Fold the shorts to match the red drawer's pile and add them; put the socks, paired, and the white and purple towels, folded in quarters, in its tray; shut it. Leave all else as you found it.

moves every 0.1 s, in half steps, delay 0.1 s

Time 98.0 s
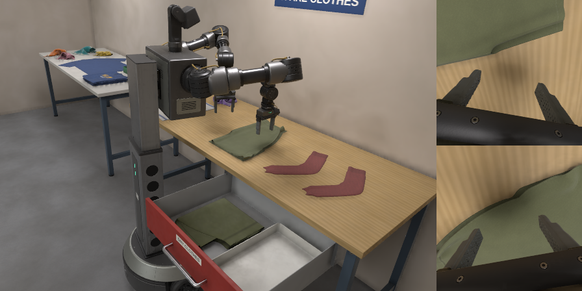C526 R563674658500600500422500437091e574579604 L509664700500600500403500475088e500568754

hold
hold
R496508503 L534522495500488500500
R494518508 L568546490500476500500
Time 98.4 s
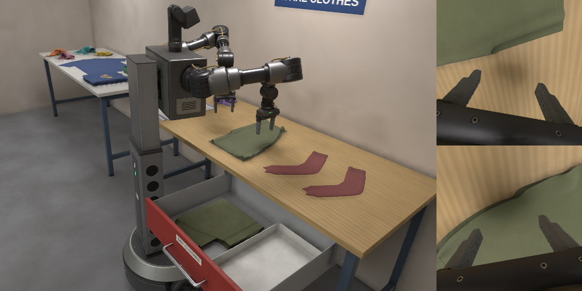C526 R563674658500600500422500437091e574579604 L510665700500600500403500475088e500568754

R495526509 L580556490500470500500
R498526508 L574554491500470500500
R495526504 L563552492500470500500
R494526503 L549548492501470498503
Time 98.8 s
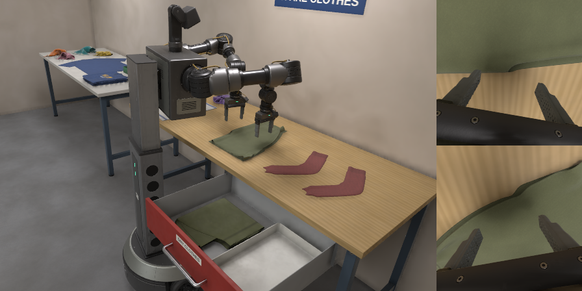C526 R562680659500600500422500437091e574582606 L525676698499600500411499455088e505577749

R495528504 L534546495501470498500
R498532504 L522546496501472498500
R499536502 L510546498499482497500e505534494
R500540500 L503546499e504532493
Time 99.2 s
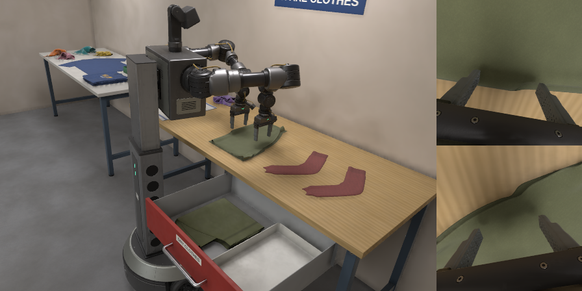C526 R562686660500600500422500437091e574587608 L532686697500600500422500438091e508587745

R498540499 L500540500500500500500e505528496
R498536499 L500534500
R500528500 L500526500
R500520500 L500520500
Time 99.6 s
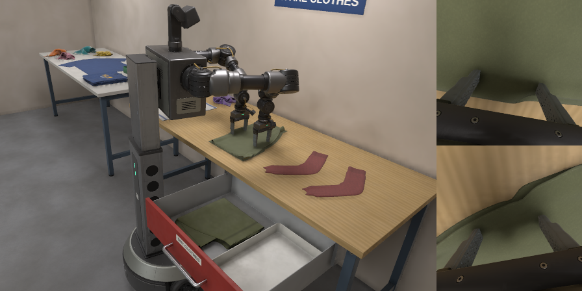C526 R562694660500600500422500437091e574593609 L532694697500600500422500437091e509593744

R500514500 L499514502500500500497
R500510500500500500497 L499510502
hold
L500506500500500500500
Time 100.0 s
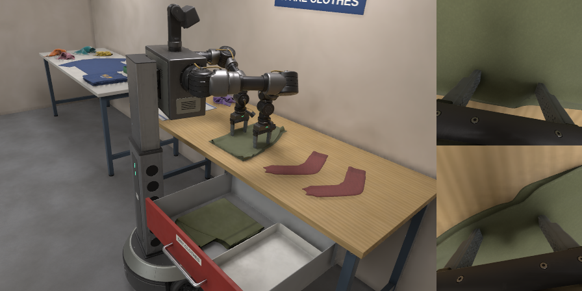C526 R562696660500600500422500437090e574595610 L532696697500600500422500437088e509595743

hold
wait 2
L499506502500500500503
hold
hold
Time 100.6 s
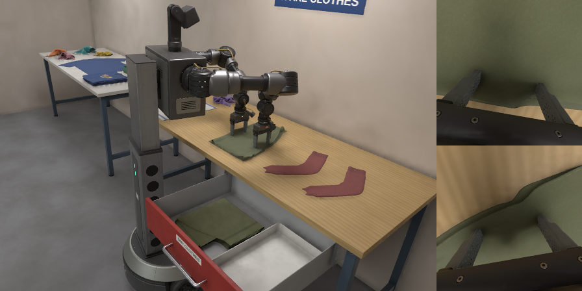C526 R562696660500600500422500437089e574595610 L532696697500600500422500437088e509595743

L500506500500500500497
hold
R500508500500500500492 L500506500500500500490
L500506500500500500490
hold
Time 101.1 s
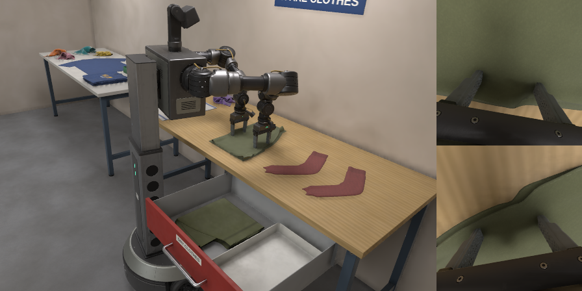C526 R562696660500600500422500437083e574595610 L532696697500600500422500437081e509595744

hold
R501508498500500500492 L501506503500500500493
hold
hold
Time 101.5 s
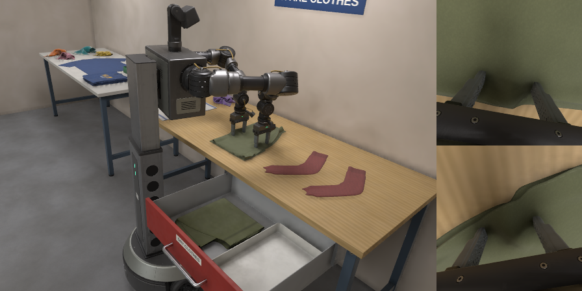C526 R561696660500600500422500437074e574595610 L532696697501600500422500437074e509595744

hold
R501508498500500500491 L499506502502500501491
hold
hold
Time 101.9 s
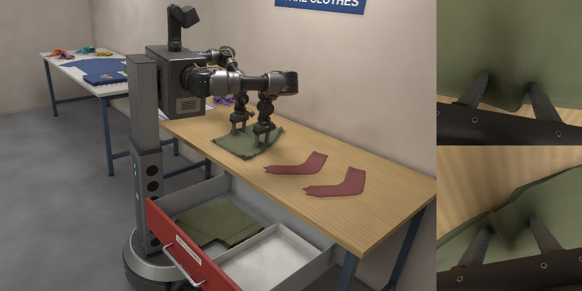C526 R561696660500600500422500437065e574595610 L532696697501600500422501437065e509595743

hold
R500508500500500500493 L502506501499500502493
hold
L502506501500500500500
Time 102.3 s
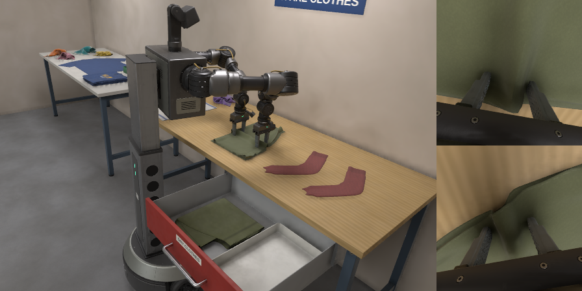C526 R561696660500600500422500437059e574595610 L532696697500600500422500437058e509595743

hold
R503508499500500500490 L499506502500500500490
R503508499500500500490 L499506502500500500490
L499506502500500500503
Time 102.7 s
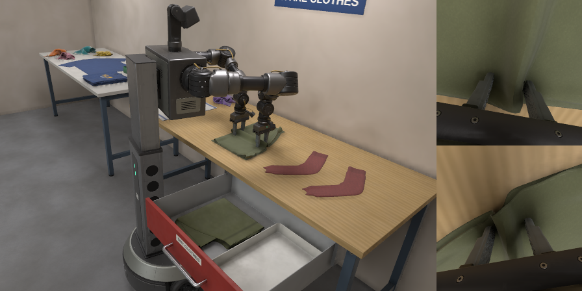C526 R561696660500600500422500437049e574595610 L532696697500600500422500437049e509595744

R501508498500500500503
hold
R501508498500500500492 L502506501499500502490
R501508498499500502490 L500506500499500502490
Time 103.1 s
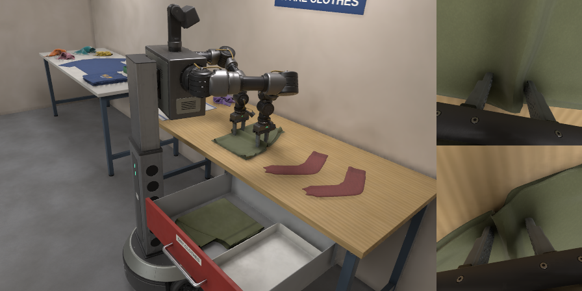C526 R561696660500600500422501437052e574595609 L532696697501600500422500437052e509595744

R501508498499500502490 L500506500502500501490
hold
hold
L499506502
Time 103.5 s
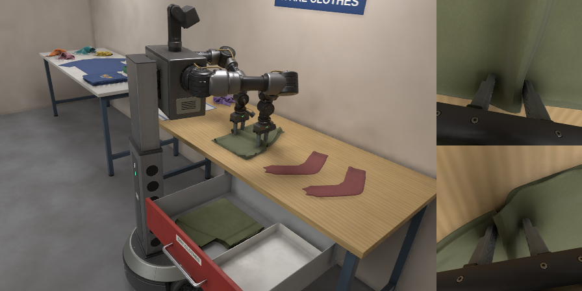C526 R562696660500600500422500437043e574595609 L532696697500600500422501437042e509595743

R501508498500500500492 L499506502500500500492
hold
hold
hold
R498508499497500501490 L501506503499500502492
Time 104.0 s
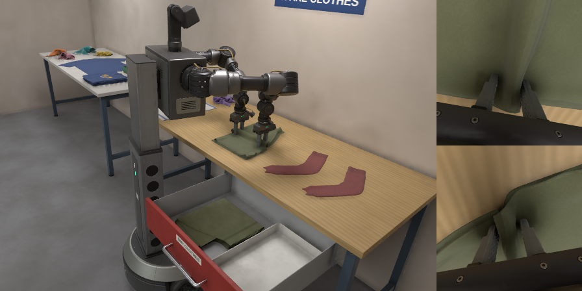C526 R562696660500600501422501437035e574595609 L532696697501600500422501437035e509595743

R498508499497500501490
R501508498500500500503
hold
R501508498499500502490 L501506503500500500490
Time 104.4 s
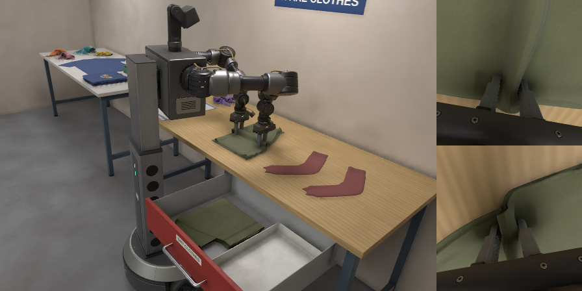C526 R561696660501600500422501437029e574595610 L532696696500600500422500437028e509595744

R501508498499500502490 L501506503500500500490
R501508498500500500490
hold
hold
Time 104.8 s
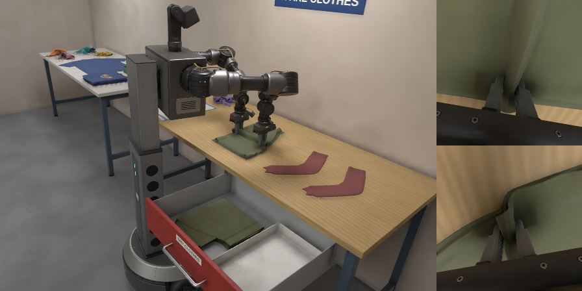C526 R562696660500600501422501437020e574595609 L532696696500600500422500437018e509595744

hold
R502502501500500500500 L502500501500500500503
hold
L502502501
hold
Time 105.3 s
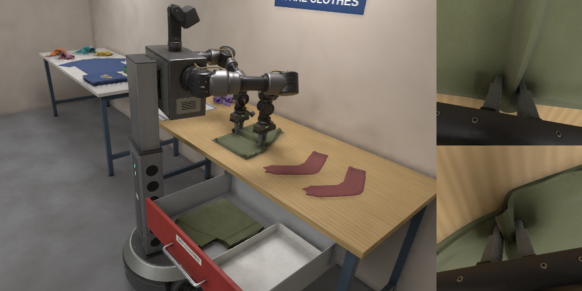C526 R562696660501600501422501437019e574595609 L532696696500600499422500437021e509595744

hold
R500504500499500502490 L500504500500500500490
R500506500496500503490 L500506500502500501490
R500506500497500501490 L500506500502500501490
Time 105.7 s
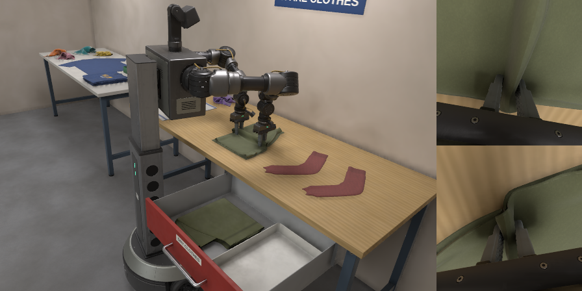C526 R562696660500600501422500437019e574595609 L532696696500600500422500437019e509595744

R501506498500500500491 L501506503500500500494
R499508497499500502494 L501506503500500500494
R499508497499500502494
hold
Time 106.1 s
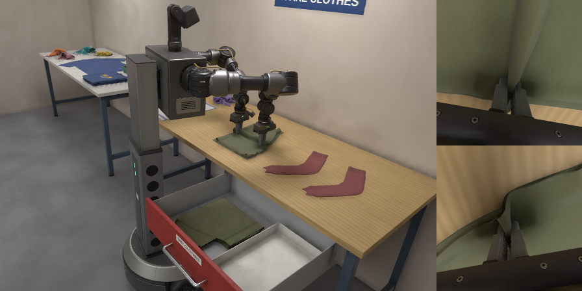C526 R562695661500600500422500437007e574595609 L532696696500600500422500437007e509595743

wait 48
R500504496 L501500503
R500498496 L501494503
R500492496 L501488503
R499484497 L499482502
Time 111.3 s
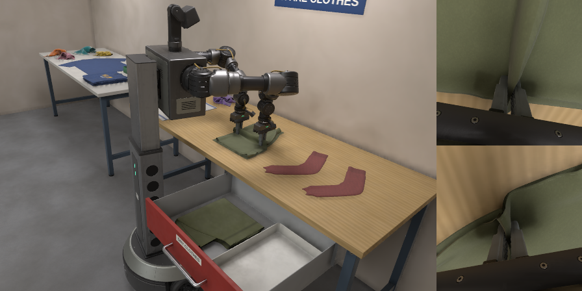C526 R562695660500600500422500437007e574594609 L532695697500600500422500437007e509594744

R499476497 L500478500
R499474497 L500474500
R498472499 L500472500
R498470499 L497470501
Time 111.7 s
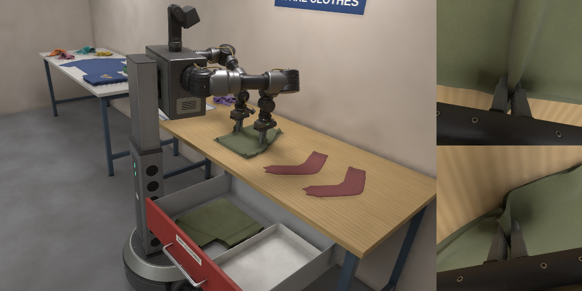C526 R562691660500600500422500437007e574592608 L532691697500600500422500437007e509592744

R501466498 L497466501
R499464497 L498464499
R498460499 L498460499
R499454497 L498454499
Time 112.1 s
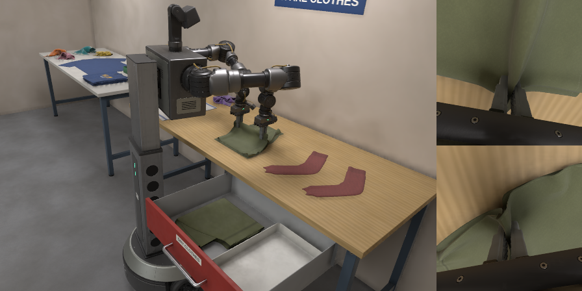C526 R561684660499600500422500437007e574587607 L532684697500600500422500437007e508587745

R499450497 L497450501e494458503
R499444497 L497444501e492452503
R497440496e494450495 L496438498e490450502
R497436496e489434494 L495436497
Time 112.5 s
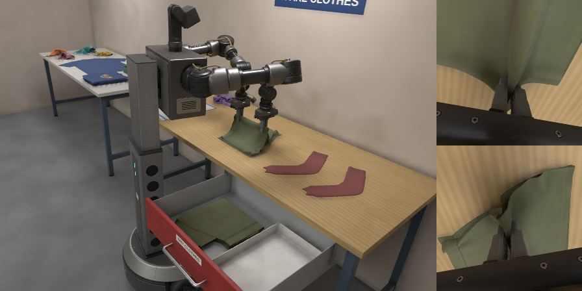C526 R561674660500600500422500437007e574580605 L532674697500600500422500437007e507578746

R498428499e484424496 L494430499e487442500
R497426496e483432493 L496428500e481426493
R497422496 L496422498e479424493
R496418495 L495418497e476430494
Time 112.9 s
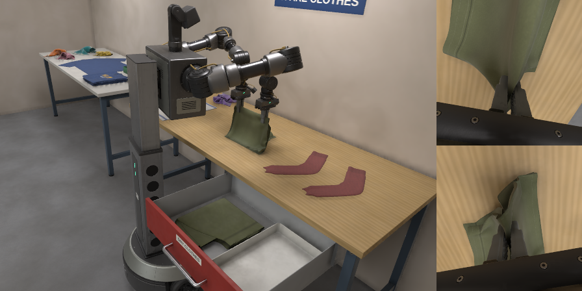C526 R561660659500600500422500437007e571566604 L531660696500600500422500437007e504566746

R498414495e472424488 L495414497e474438498
R497412496e466418487 L495412497e472438497
R497404496 L494406499e464424491
R496410495 L492412498e461420484
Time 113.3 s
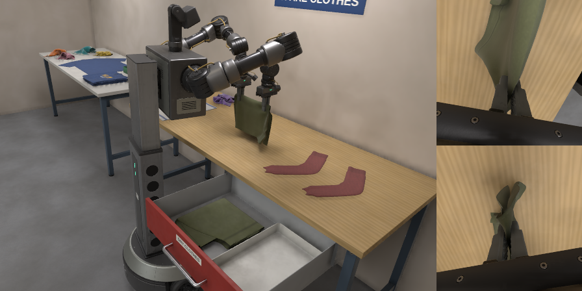C526 R561642658500600500422500437007e566552600 L530642695501600500422500437007e499552745

R497440496 L495442497e472446488
L498478499e489480494
L501500503e498498499
hold
